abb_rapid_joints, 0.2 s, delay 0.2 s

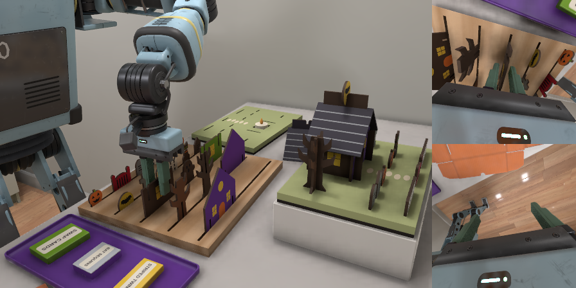R joints 68 102 -48 119 -81 90 -160, 310 -507 1057, 0 0 -100, 0 -100 0, 110. L joints 105 17 -112 87 88 -68 -5, 483 67 864, 0 1 -100, -97 -24 0, 22. Torso joints 476. Base. Camera 1026 -334 1235, -63 67 -40, 74 67 -5
T_ROB_R: MoveAbsJ [68.0,102.3,-47.8,119.0,-81.4,89.6,-160.4], vmax, fine, tool0;
T_ROB_R: g_MoveTo 110.0;
T_ROB_L: MoveAbsJ [104.7,17.2,-111.9,87.4,88.4,-67.6,-5.2], vmax, fine, tool0;
T_ROB_L: g_MoveTo 21.8;
Set_torso [475.8];
Set_base [0.0,0.0,0.0];

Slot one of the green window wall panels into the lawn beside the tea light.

T_ROB_L: MoveAbsJ [104.7,17.3,-112.0,87.7,88.2,-67.6,-4.7], vmax, fine, tool0;
T_ROB_L: g_MoveTo 0.1;
Set_base [0.0,0.1,0.0];
